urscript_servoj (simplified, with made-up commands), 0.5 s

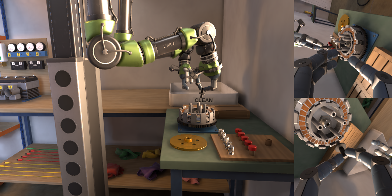R joints -24 -6 112 -1 -83 -98, 420 24 1023, -6 66 -75, -62 56 55, 40, tips 0 -7 145, 12 12 145, -12 90 139. L joints 23 -13 110 20 -108 -97, 360 174 1016, 9 -87 -48, -20 46 -87, 20, tips 0 19 146, 12 -18 146, -12 -18 147. Torso joints 810. Base. Camera 296 -873 1167, -13 97 -20, 99 12 -3
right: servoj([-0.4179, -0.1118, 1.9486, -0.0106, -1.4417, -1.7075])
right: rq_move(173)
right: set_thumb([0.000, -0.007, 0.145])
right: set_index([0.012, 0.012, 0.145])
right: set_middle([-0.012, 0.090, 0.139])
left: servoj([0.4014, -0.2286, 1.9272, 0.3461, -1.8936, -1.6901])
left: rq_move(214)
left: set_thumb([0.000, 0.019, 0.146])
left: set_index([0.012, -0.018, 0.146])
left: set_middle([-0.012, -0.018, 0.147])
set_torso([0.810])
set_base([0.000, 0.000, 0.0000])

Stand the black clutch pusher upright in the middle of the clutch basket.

right: servoj([-0.5646, -0.1598, 1.9938, -0.2124, -1.3973, -1.7518])
right: rq_move(203)
right: set_thumb([0.000, 0.001, 0.141])
right: set_index([0.012, 0.002, 0.141])
right: set_middle([-0.012, 0.089, 0.139])
left: servoj([0.4005, -0.2272, 1.9254, 0.3465, -1.8932, -1.6898])
left: set_thumb([0.000, 0.020, 0.146])
left: set_index([0.012, -0.017, 0.146])
left: set_middle([-0.012, -0.019, 0.147])
